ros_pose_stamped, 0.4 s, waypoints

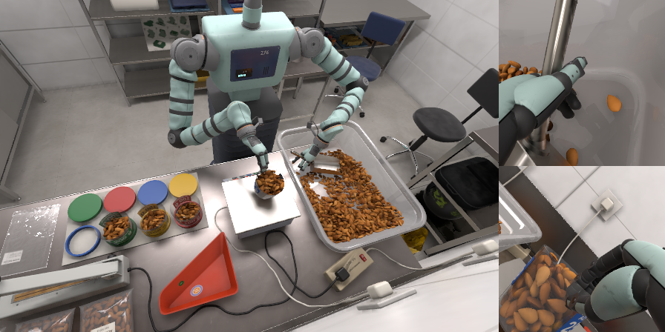R 453 -79 203, 49 8 -87, 86 15 50, 0, tips 12 37 103, 17 47 105, 4 51 105. L 357 173 21, -26 -2 -96, -71 68 18, 0, tips 54 -80 67, 19 -67 88, 4 -71 93. Base. Camera 836 -293 838, -52 23 -82, 30 95 7
right_pose: {position: {x: 0.4532, y: -0.0786, z: 0.2027}, orientation: {x: 0.624, y: 0.738, z: 0.196, w: 0.167}}
right_gripper: {position: 0.0000}
right_thumb: {thumb_x: 0.0122, thumb_y: 0.0370, thumb_z: 0.1032}
right_index: {index_x: 0.0173, index_y: 0.0473, index_z: 0.1051}
right_middle: {middle_x: 0.0036, middle_y: 0.0507, middle_z: 0.1049}
left_pose: {position: {x: 0.3566, y: 0.1729, z: 0.0209}, orientation: {x: 0.395, y: -0.909, z: -0.043, w: 0.126}}
left_gripper: {position: 0.0000}
left_thumb: {thumb_x: 0.0537, thumb_y: -0.0805, thumb_z: 0.0672}
left_index: {index_x: 0.0192, index_y: -0.0675, index_z: 0.0885}
left_middle: {middle_x: 0.0043, middle_y: -0.0708, middle_z: 0.0932}
base: {forward: 0.0000, left: 0.0000, turn_left: 0.000}

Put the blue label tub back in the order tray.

right_pose: {position: {x: 0.4694, y: -0.1598, z: 0.2131}, orientation: {x: 0.661, y: 0.704, z: 0.188, w: 0.178}}
right_thumb: {thumb_x: 0.0147, thumb_y: 0.0536, thumb_z: 0.0952}
right_index: {index_x: 0.0167, index_y: 0.0345, index_z: 0.0998}
right_middle: {middle_x: 0.0037, middle_y: 0.0446, middle_z: 0.1015}
left_pose: {position: {x: 0.3562, y: 0.1727, z: 0.0216}, orientation: {x: 0.394, y: -0.909, z: -0.041, w: 0.129}}
left_thumb: {thumb_x: 0.0431, thumb_y: -0.0869, thumb_z: 0.0642}
left_index: {index_x: 0.0192, index_y: -0.0672, index_z: 0.0884}
left_middle: {middle_x: 0.0046, middle_y: -0.0710, middle_z: 0.0939}
base: {forward: 0.0000, left: 0.0006, turn_left: 0.000}
